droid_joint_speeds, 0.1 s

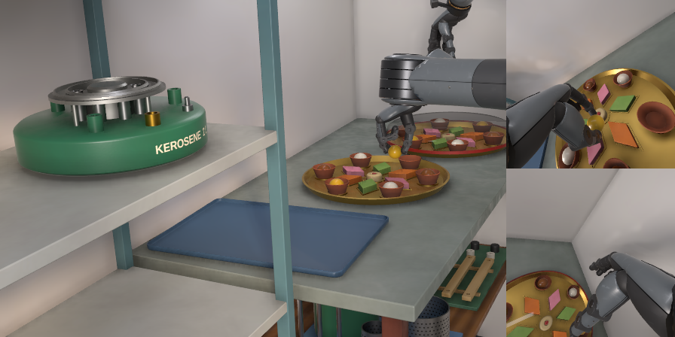R joints 68 79 -42 64 -117 82 -143, 657 -489 248, -1 1 -100, 77 -64 -2, 96, tips 17 -13 122, 29 106 123, 6 107 125, -18 107 121. L joints 88 29 -85 99 56 -93 115, 578 -60 87, 0 1 -100, -91 -42 0, 15, tips 17 -23 123, 25 -66 125, 6 -44 69, -13 -41 61. Torso joints 606. Base. Camera -270 1459 568, 62 -73 -29, -77 -63 -7

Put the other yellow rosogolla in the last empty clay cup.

[-0.01, 0.00, 0.00, 0.00, 0.00, -0.01, 0.01, 0.00, 0.000, 0.000, 0.000, 0.000, 0.000, 0.000, 0.000, 0.000, 0.000, 0.000, 0.000, 0.000, 0.23, -0.76, -0.07, -0.88, 0.16, 0.10, -0.05, 1.00, 0.000, 0.000, 0.000, 0.000, 0.000, 0.000, 0.000, 0.000, 0.000, 0.000, 0.000, 0.000, 0.006, 0.000, 0.000, 0.00]
